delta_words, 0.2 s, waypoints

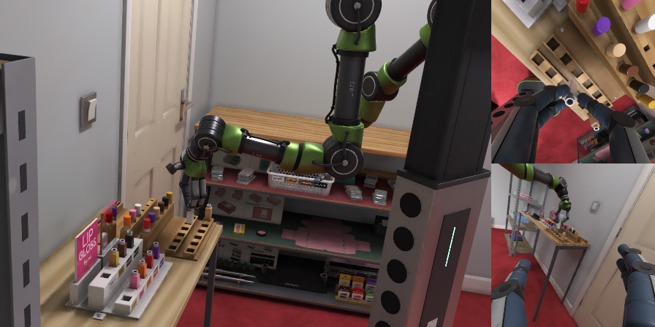R 270 592 1850, -77 -2 -63, -57 -43 70, 126, tips 0 -75 146, 12 74 147, -12 74 147. L -97 593 1421, -1 100 1, -57 -1 82, 11, tips 0 14 145, 12 -14 146, -12 -13 146. Base. Camera 705, 3 31 95, 100 -10 0

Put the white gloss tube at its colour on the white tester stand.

R right 0i500500500m500500500 L left 28 up 11 near 60 tipaway 0 close 11t500486494i500511496m500512495 B500500500
